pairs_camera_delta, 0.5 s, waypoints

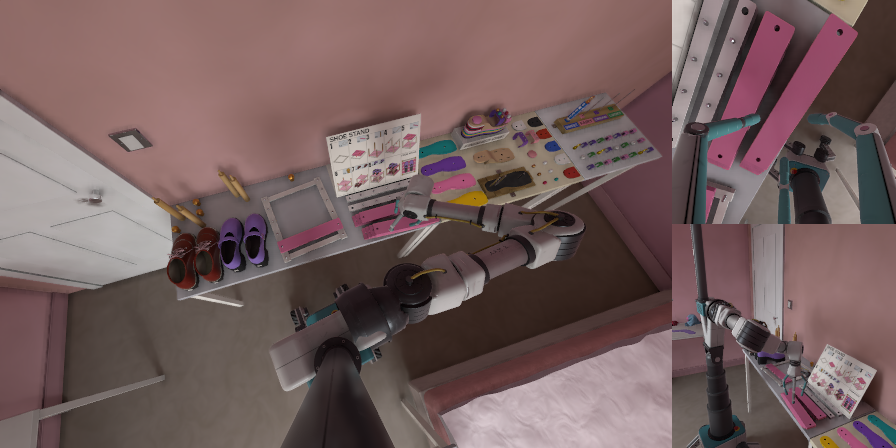R 275 -10 1139, 0 36 93, 25 90 -35, 83, tips 0 -48 200, 41 24 200, -41 24 199. Base. Camera 1147, 0 -36 -93

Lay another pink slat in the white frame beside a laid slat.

position x=+43 y=+2 z=+21 rotation rx=+0.0 ry=+0.4 rz=+0.9 grip=+1 thumb thumb_x=+0 thumb_y=+0 thumb_z=+0 index index_x=+0 index_y=+0 index_z=+0 middle middle_x=-1 middle_y=+0 middle_z=+0
